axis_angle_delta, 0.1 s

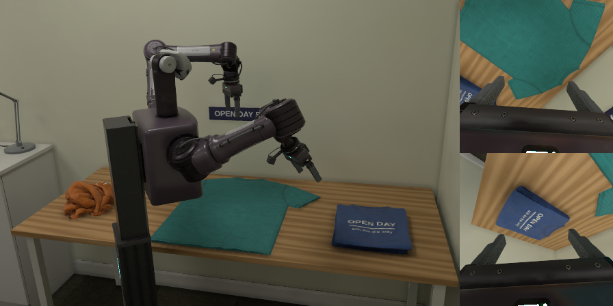R 535 -82 287, 52 0 -85, -9 99 -5, 110. L 409 370 434, 0 0 -100, 0 100 0, 110. Base. Camera -227 -1483 938, 30 89 -33, 94 -33 -5

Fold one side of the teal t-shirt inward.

right position: 0.2 -0.1 -0.2; rotation: 0.53 -0.17 -0.83 3.6
left position: 0.0 0.0 0.0; rotation: 0.63 -0.77 -0.02 0.1
base: 0.0 0.0 0.0
